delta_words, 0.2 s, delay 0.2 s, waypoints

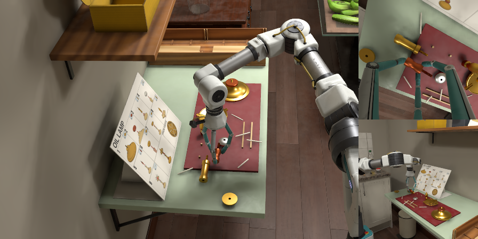R 20 1249 1250, 0 100 0, 22 0 98, 43, tips 0 -46 200, 17 8 201, -17 9 201. Base. Camera 2134, -6 65 76, 100 10 0

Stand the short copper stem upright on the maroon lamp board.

R up 10 tipaway 0 close 15t500501500i482498495m517498495 B500501500
